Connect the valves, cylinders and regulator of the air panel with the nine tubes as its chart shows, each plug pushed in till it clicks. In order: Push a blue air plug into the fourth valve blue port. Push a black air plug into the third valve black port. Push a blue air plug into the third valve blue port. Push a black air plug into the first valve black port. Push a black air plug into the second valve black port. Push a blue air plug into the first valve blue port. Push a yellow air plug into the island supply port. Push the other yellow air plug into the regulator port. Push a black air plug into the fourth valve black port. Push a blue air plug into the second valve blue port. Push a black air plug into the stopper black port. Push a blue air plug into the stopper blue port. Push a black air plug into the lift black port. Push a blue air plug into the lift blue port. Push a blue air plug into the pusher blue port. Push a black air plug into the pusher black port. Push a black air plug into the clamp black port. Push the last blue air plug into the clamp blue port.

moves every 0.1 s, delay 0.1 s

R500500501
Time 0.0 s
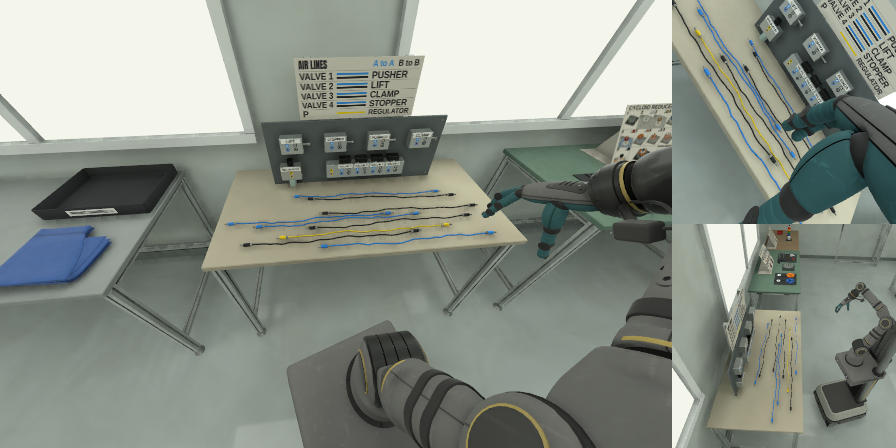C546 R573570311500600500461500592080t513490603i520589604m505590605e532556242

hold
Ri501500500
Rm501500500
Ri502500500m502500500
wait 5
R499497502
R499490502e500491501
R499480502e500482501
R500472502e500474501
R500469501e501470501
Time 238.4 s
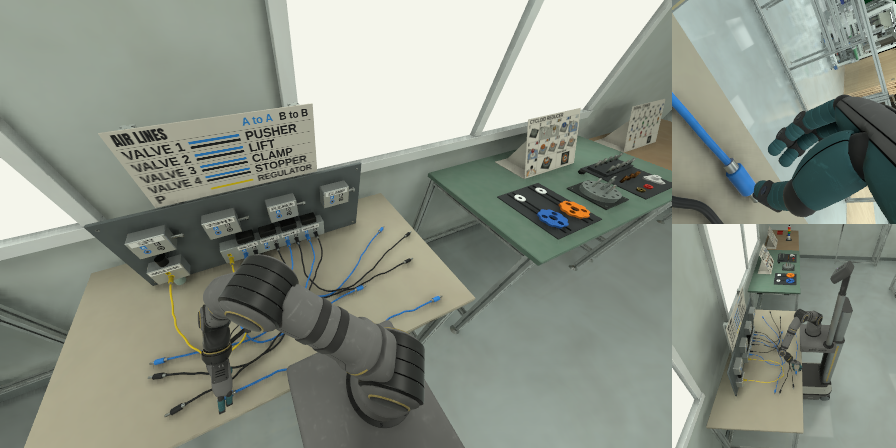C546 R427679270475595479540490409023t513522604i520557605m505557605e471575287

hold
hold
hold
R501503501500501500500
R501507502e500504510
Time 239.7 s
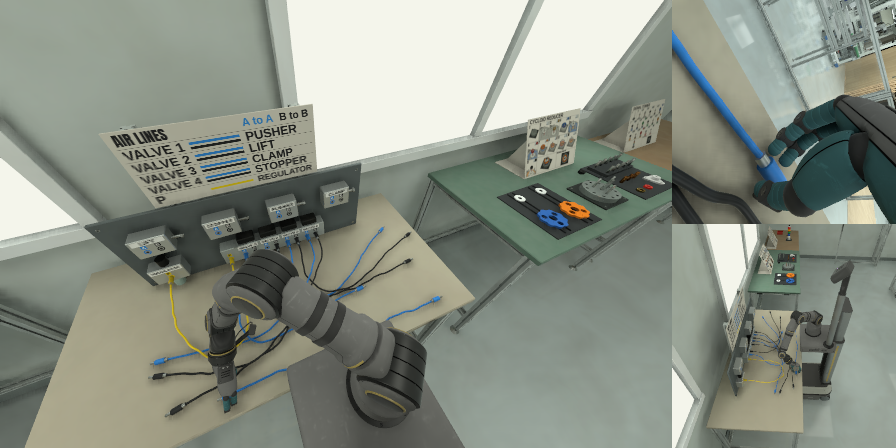C546 R427687271474594480538491408022t512522604i520557605m505557605e470580293

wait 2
Rt500504500i500496500m500495500
hold
Rt500504500i500496500m500495500
Rt500504500i500496500m500495500
Ri500496500m500495500
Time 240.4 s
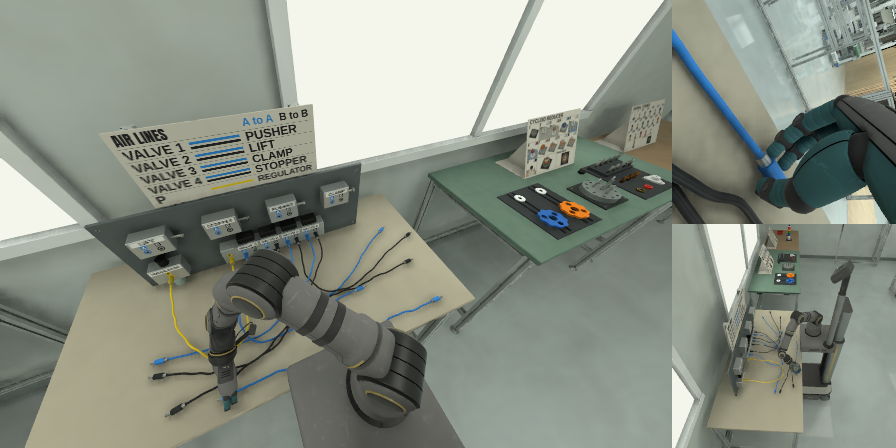C546 R427687271474594480538491408014t512526604i520553605m505552605e470580293

Ri500496500m500499500
Rt501501500i500500499m500499499
Rt501509498i499497499m500496498
Rt502516494i499494497m499492496
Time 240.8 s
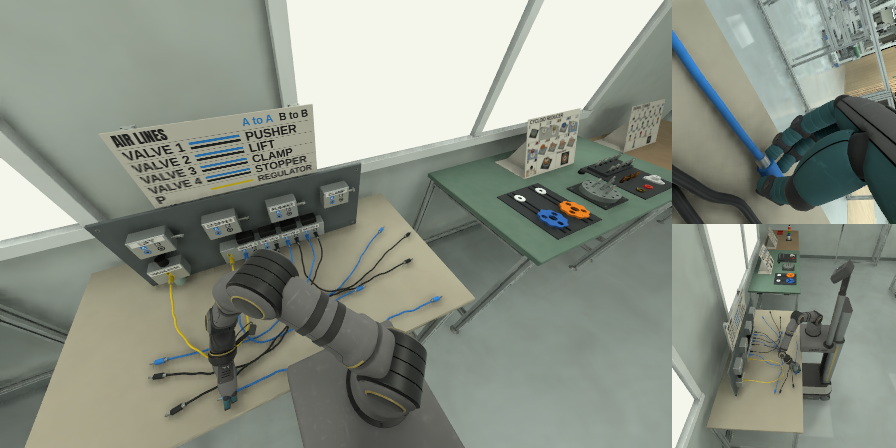C546 R427687271474594480538491408012t512526605i520551605m505550605e470580293

Rt502520492i499491497m499490496
R501497501
R501492501i498491497
R501482501500501500500
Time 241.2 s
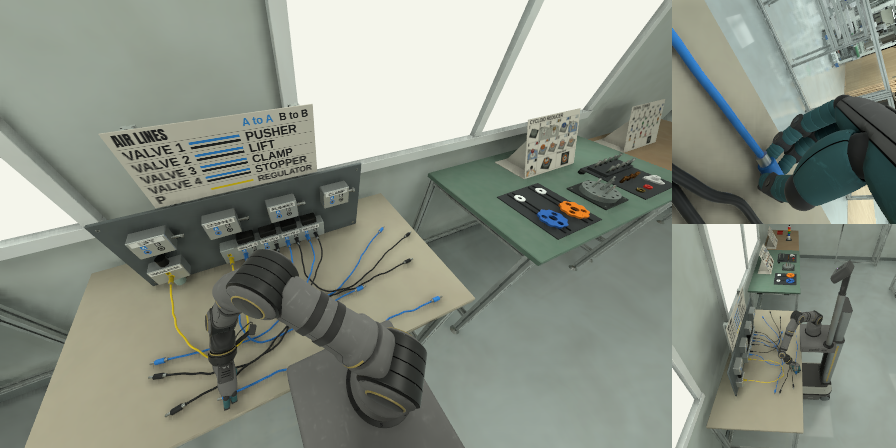C546 R427687271474594480538491408009t513529604i520551605m505550605e471580293

R501469502500503500500m500490495
R501457504501507499500
R502446507503513499500
R502441511504519499500
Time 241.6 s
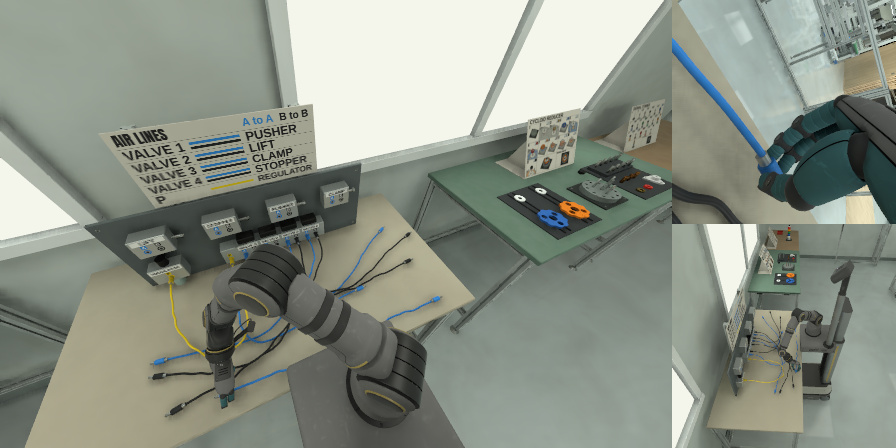C546 R427676272473595482533492406009t513529604i519551605m506549605e476572291

R503441517505523498500
R505450526505526498500
R506465539506527498500
R508479551506527498500
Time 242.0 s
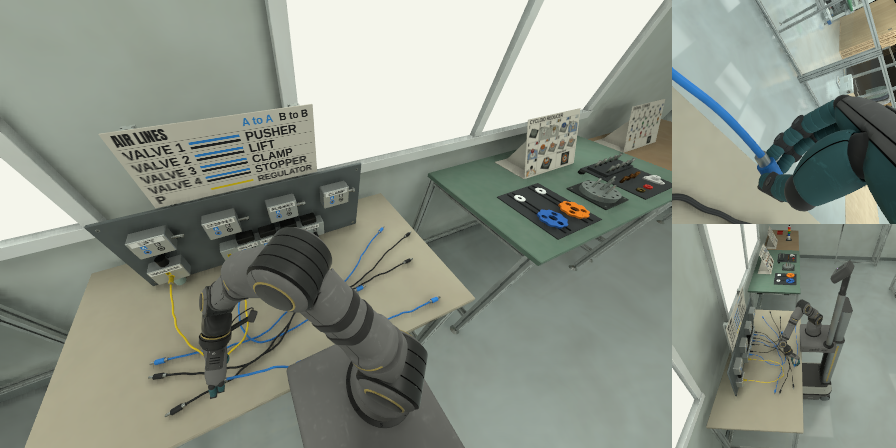C546 R428661277472596493512496401009t513529604i519551605m506549605e488560288

R508489559506527498500e517491501
R509495565506527498500
R509498567506527498500
R509499568506527498500
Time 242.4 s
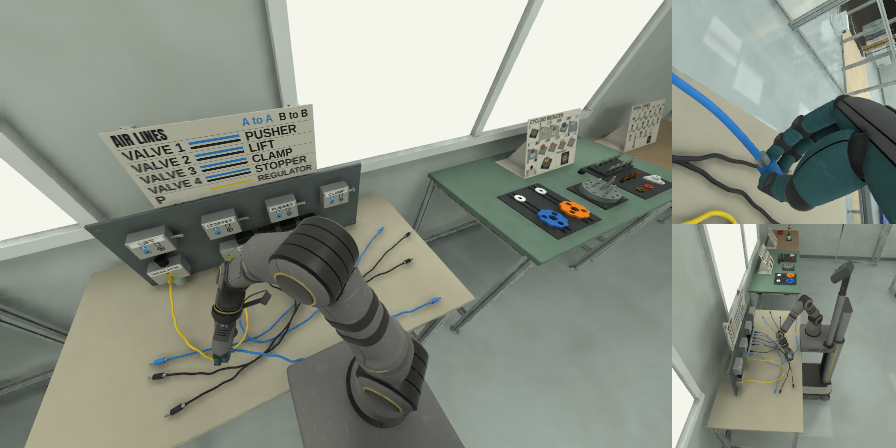C546 R430657295474596507483503401009t513529604i519551605m506549605e493558289

R509500568506527498500
R509500568506527498500
R509500567507527498500
R509500567507527498500
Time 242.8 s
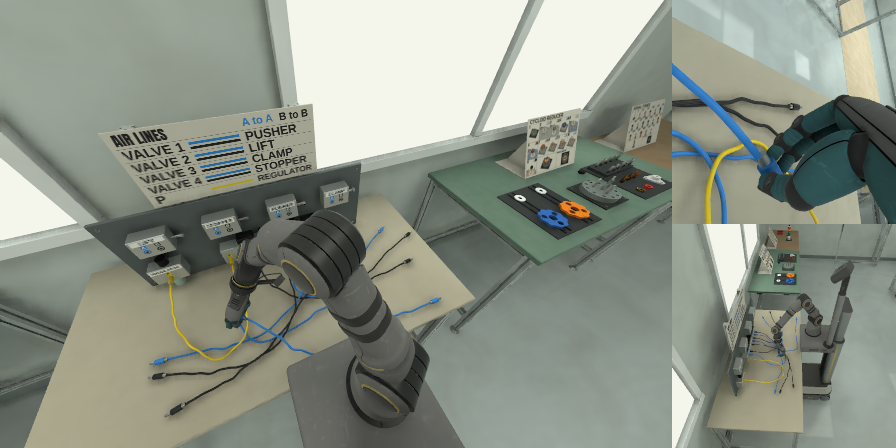C546 R433657316480596519456509410009t513529604i519551605m506549605e494558292

R509499568507527498500
R509499568507527498500
R509499568506527498500e493509511
R509500567507527498500
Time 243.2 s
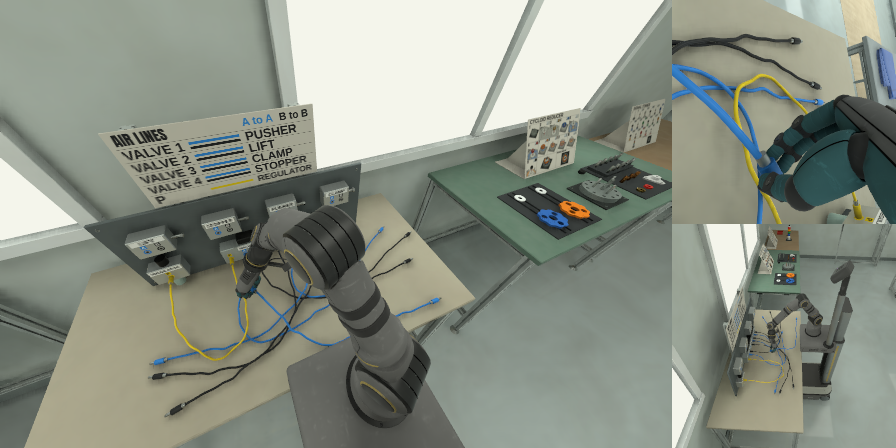C546 R436657339491594531431517430009t513529604i519551605m506549605e494560296

R508501567507527498500
R507505561507526498500
R504513553506524499500
R501521543505519499500
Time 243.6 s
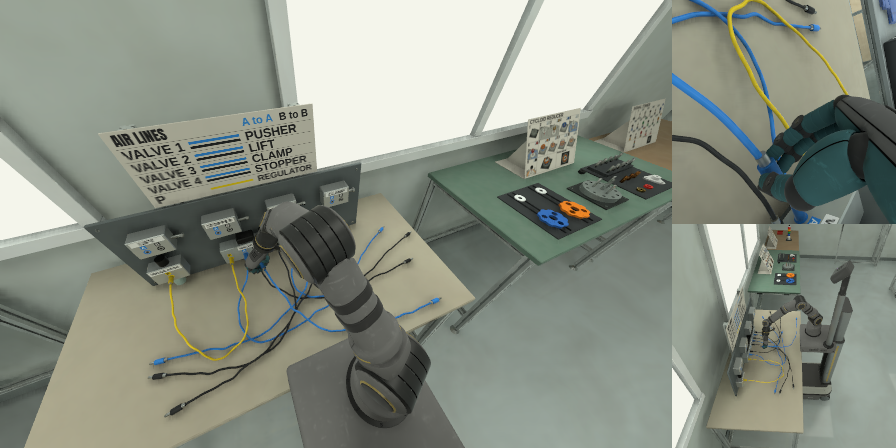C546 R438658356501593538417522449009t513529604i519551605m506549605e490564300

R496526535503513500500
R494525527502507500500
R493521520
R495514514
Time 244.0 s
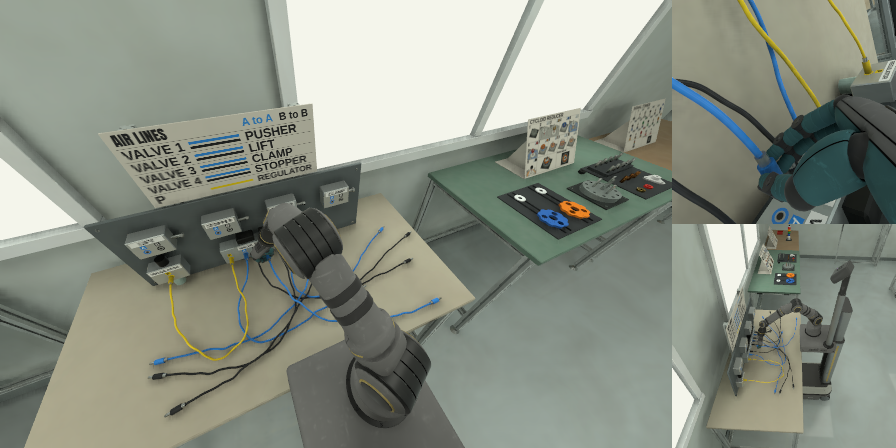C546 R438665367508591540410524462009t513529604i519551605m506549605e486571305

hold
hold
hold
hold
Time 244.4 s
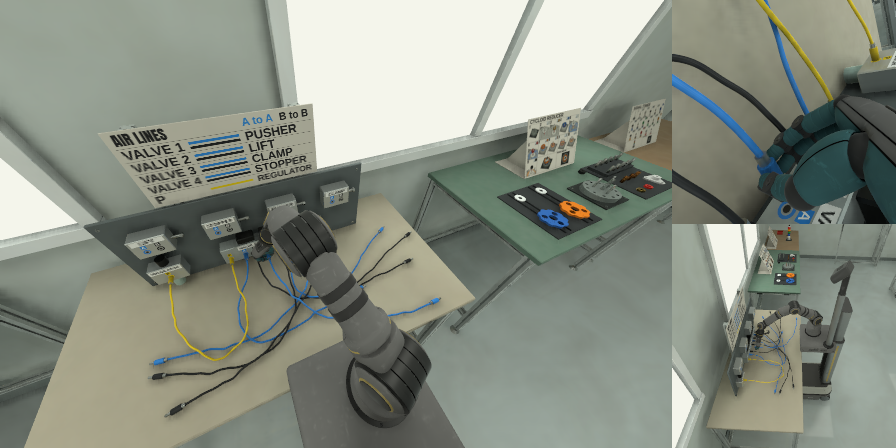C546 R436668370508591541410524463009t513529604i519551605m506549605e486573307

R500501502499500500500
R500502504498499499500
R499504508497499499500
R498505510496498498500t501518494i499491497
R498504511
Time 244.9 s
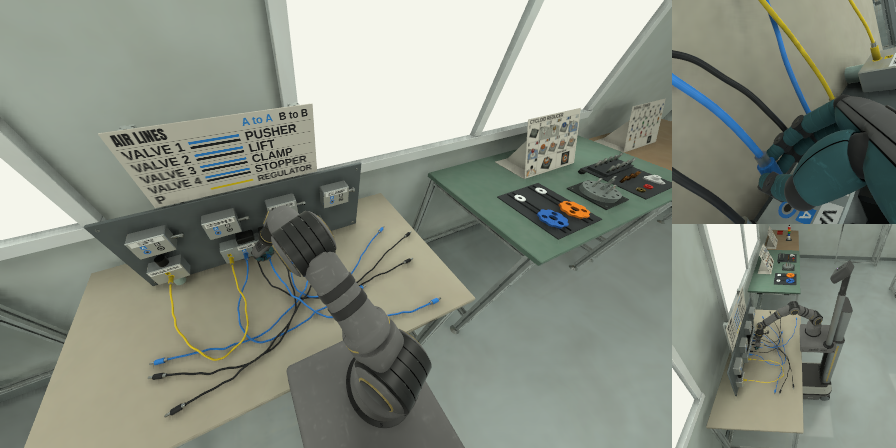C546 R436669371508592539411524462009t513529604i519551605m506549605e485575309

R497502510
R497501509
R498500508
R498500507
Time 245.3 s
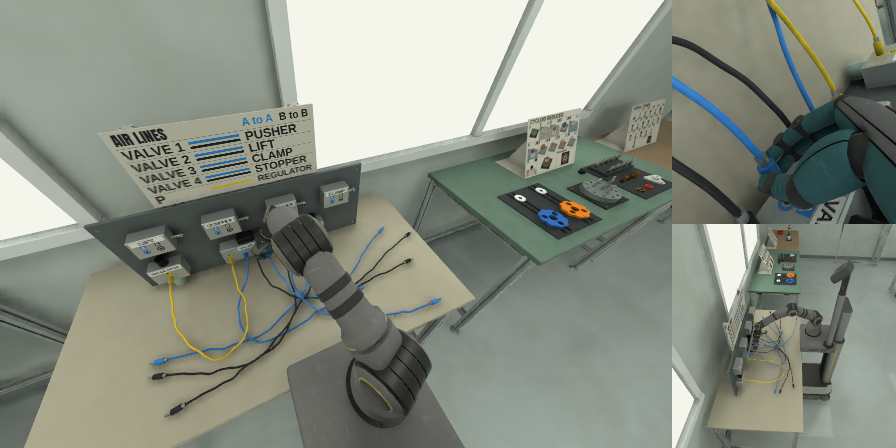C546 R435670374509593537412524460009t512528604i519550605m506549605e484579311

R499499506
hold
hold
R500500502
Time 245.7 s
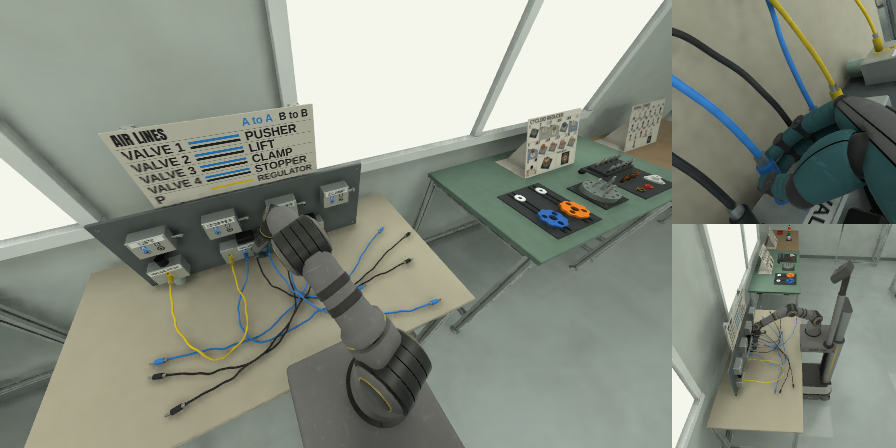C546 R435670375509593537412524460008t513528604i519550605m506549605e483580311

hold
hold
hold
R500499505500499500500t501522490i499490496m498489495
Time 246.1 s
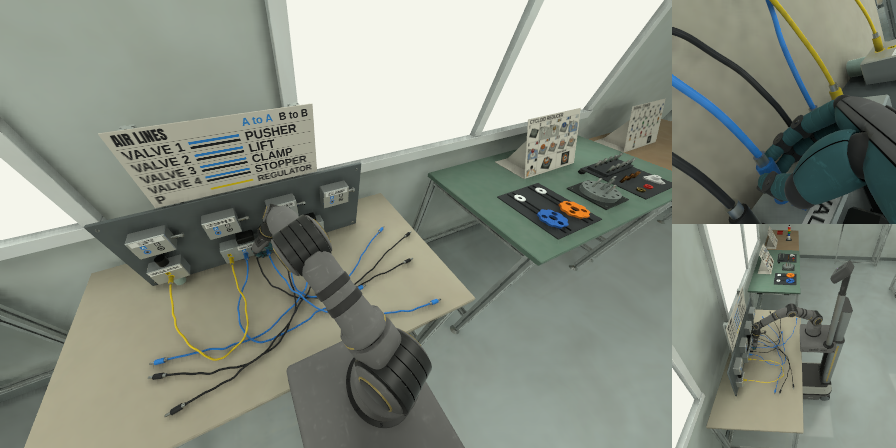C546 R434670375509593537412524460008t513528604i519550605m506549605e483580312

R499499508500498500500t502527487i498487495m498487494
R499500512500497500500
R498500513500497500500t502528486i498486494m499486493
R498500514500497500500i498485494
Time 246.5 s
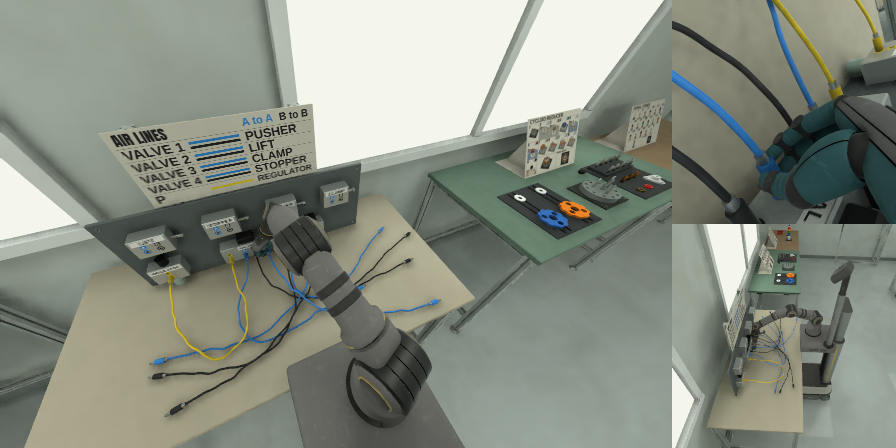C546 R434670378508593536413524457007t514530604i521551605m502549605e483582313

R498500515501497500500
R499500514t499526488m504487494
Rt501526487m504486493
R500501507501502501500
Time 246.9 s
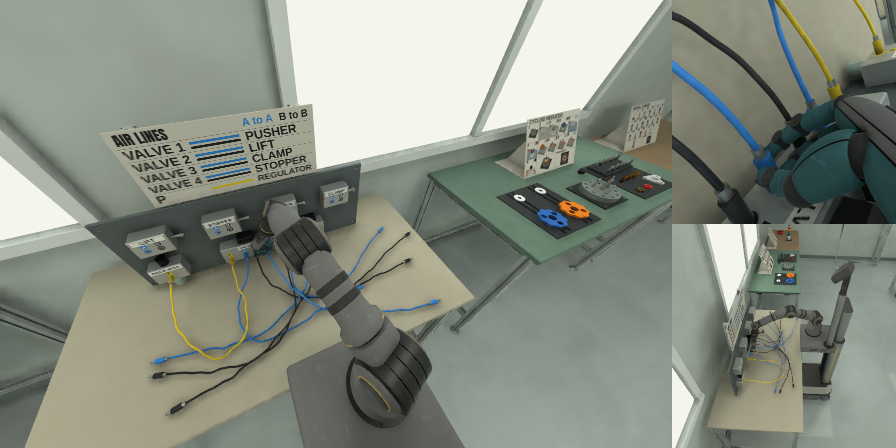C546 R433670380507593537414524455007t517531604i522552606m503549605e483584315

R500501501501504501500e497497495
R500500502
R500500502
R500500503501502500500
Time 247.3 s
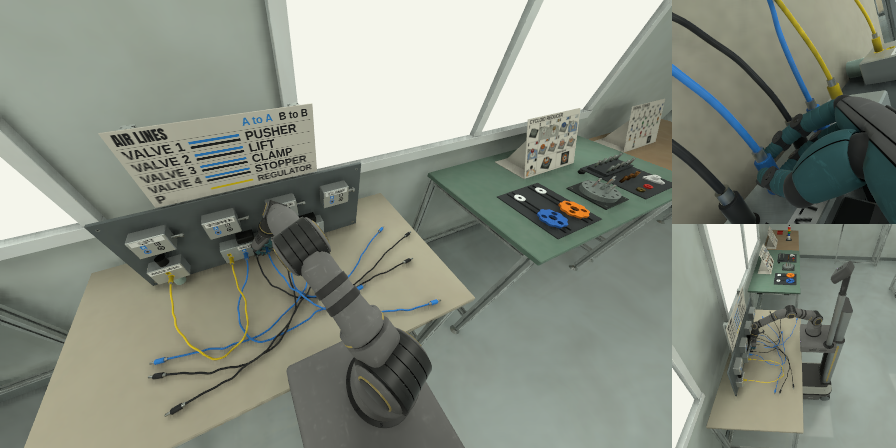C546 R433670378507593537413524457007t516531604i521551605m501548605e482583313

hold
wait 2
Rt501521491i497488496m503489495
Rt500507498i499496499m501496499
Rt500499500i500501500m499500500
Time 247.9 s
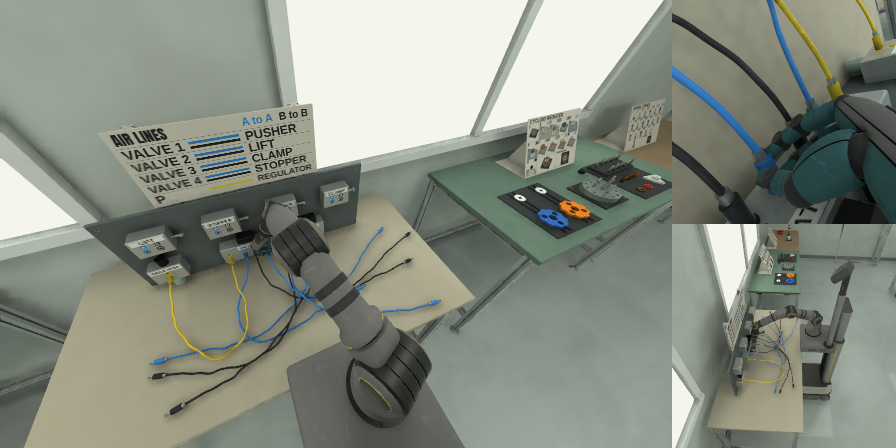C546 R433670378508593537413524458007t516530604i520552606m502548605e482583313

Rt499499500m499501500
Rt500499500i500502500m499503500
Rt500499500i500502500m499504500
Rt499495500i500504500m500507501
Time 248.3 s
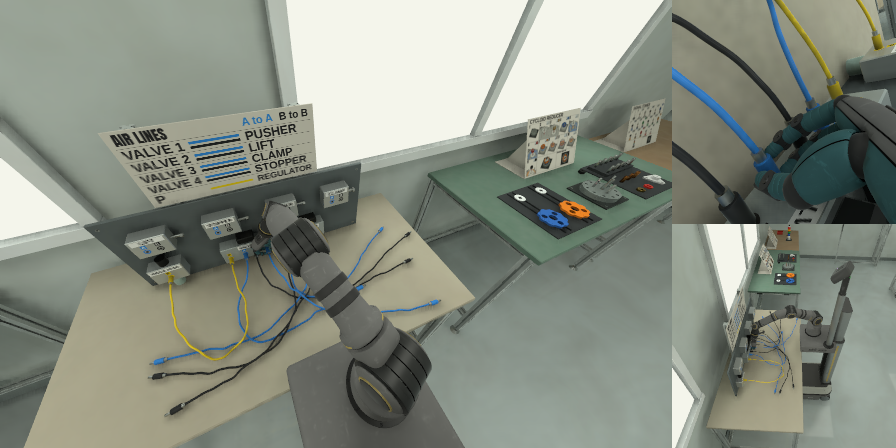C546 R433670378508593537412524458011t516527604i521554606m501549604e482583313

Rt498494500i500502500m501508501
Rt497495500m503510502
Rt498498500i499500500m503509502
R500500500500501500500m503507501
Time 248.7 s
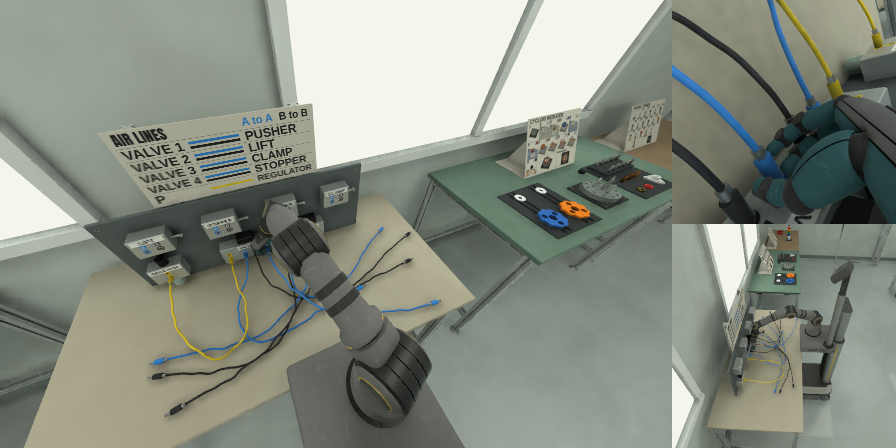C546 R433670379508592537412524458021t514522604i521556606m503556605e482583313

R502501497501503501500m503505501
R502501494502505501500m503504501
R502501494503505501500m503503501
hold
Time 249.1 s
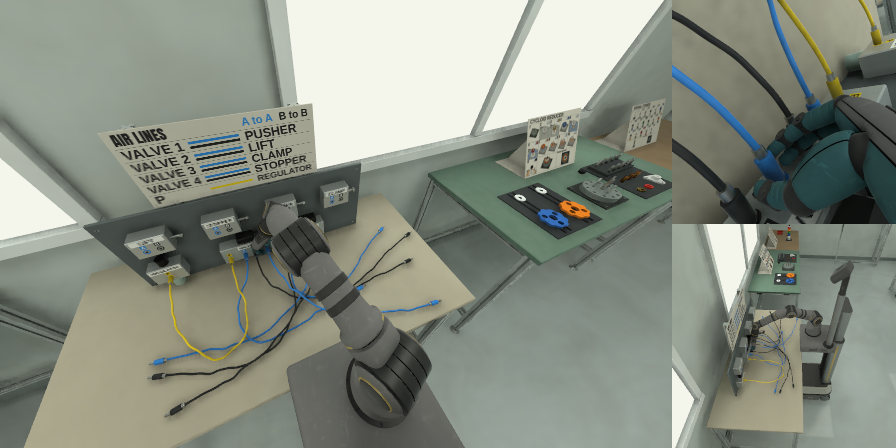C546 R434670378509592538410524462023t513522604i520556606m507558605e482581312

hold
Rm501502500
R500500499m500501500
hold
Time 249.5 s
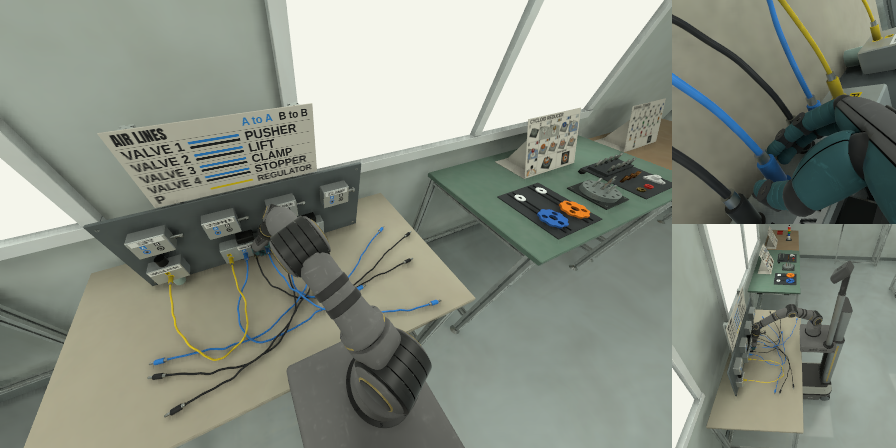C546 R434670377509591539410524464022t513522604i520556606m507557605e483580311

Rt500502500i500496499m498499500
Rt500504500i500494499m498495500
Ri500494500
Rt499504500i500496500m499495500
Rt499503500i500501500m500495500
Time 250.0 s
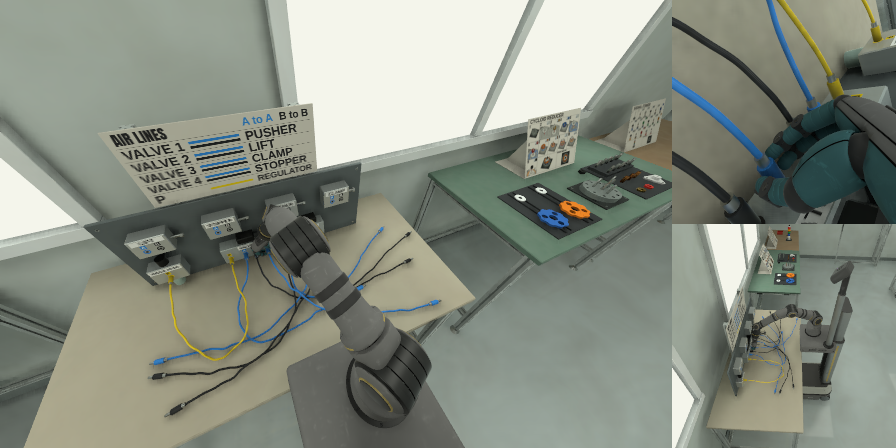C546 R434670377509591539410524464013t513526604i520551606m505552605e483580311

Rt500504500m500495500
Rt500499500m500497500
Rt501511496i499493498m499495497
Rt502523491i498486496m499489494
Rt504531484i497483493m499485491
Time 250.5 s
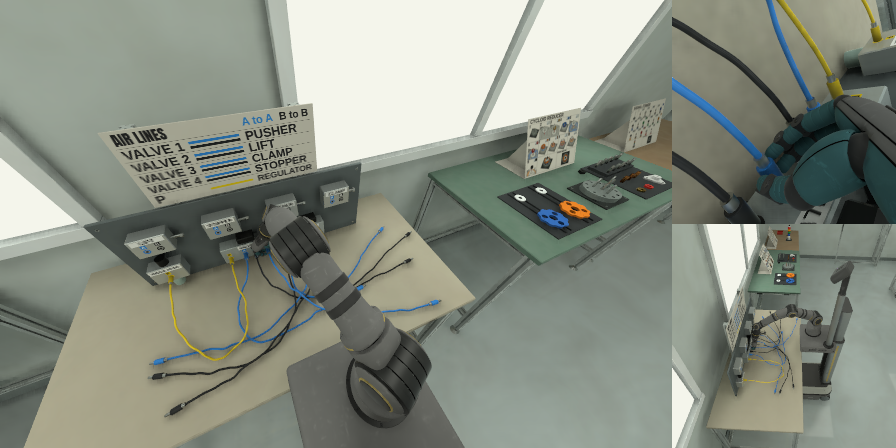C546 R434670377509591539410524464009t513528604i520551605m505550605e483580311

Rt504529485m499486492
R501500504500499500500t504529485i498483493m499485492
R501500507500497500500
R501500511500496500500
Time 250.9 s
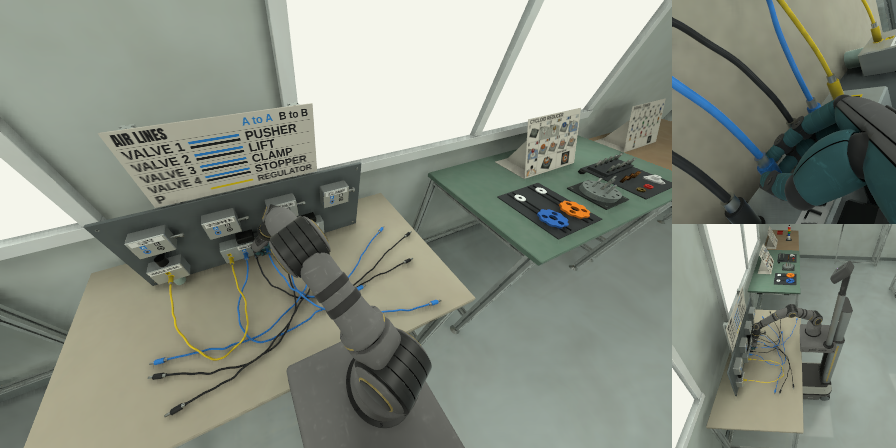C546 R434670377509592539410524463007t513530604i521550605m503549604e483580311

R501501513500495500500
hold
R501501510t502527487
R501501505501502501500t502527486i492485493m501485492
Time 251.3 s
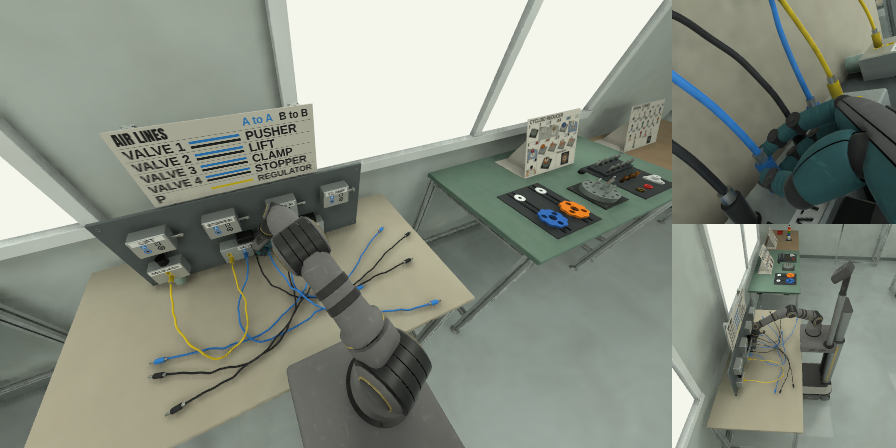C546 R434670379507592539412524459006t515531603i526550605m503550605e483582314

R501501501501504501500
R500501500
R500501501501503500500
hold
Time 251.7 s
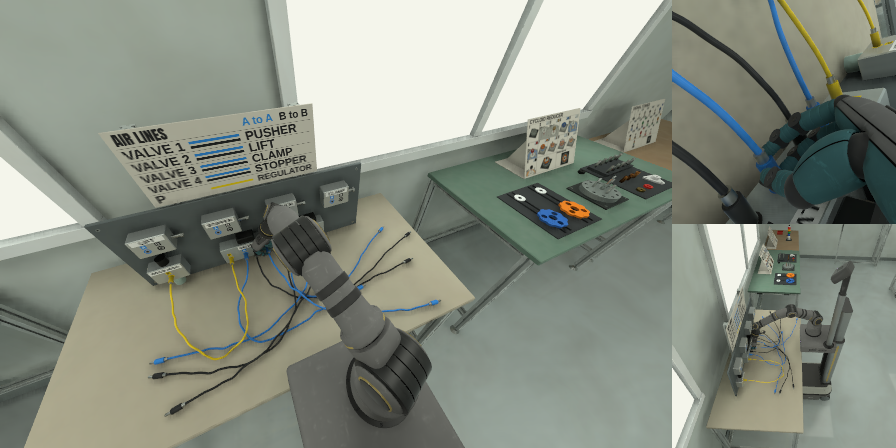C546 R434670378507592539411524461006t513532603i523551605m502550605e483580312

hold
R501501503500501500500
hold
Rt503520491i495487496m502488494
Rt501507498i498496499m501496499
